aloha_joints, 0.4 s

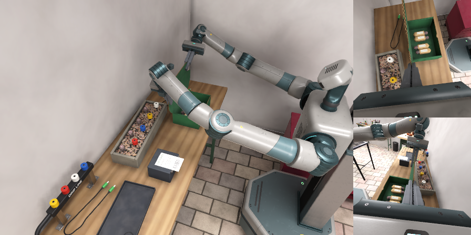R joints 92 25 -45 47 -66 93 -59, 775 -136 1057, 5 88 -47, 100 -1 8, 2. L joints 104 12 -71 35 -77 103 -60, 781 98 983, 0 -40 -91, -100 1 0, 2. Torso joints 458. Base. Camera 383 1037 1769, 27 -70 -66, -94 -35 -1
[1.824, 0.208, -1.239, 0.617, -1.352, 1.799, -1.043, 0.01, 1.611, 0.436, -0.784, 0.821, -1.146, 1.631, -1.027, 0.01, 0.458, 0.000, 0.000, 0.000]

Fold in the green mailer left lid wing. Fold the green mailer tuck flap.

[1.825, 0.206, -1.240, 0.614, -1.353, 1.800, -1.044, 0.00, 1.495, 0.550, -0.732, 1.160, -1.219, 1.424, -1.146, 0.00, 0.458, 0.000, 0.000, 0.000]
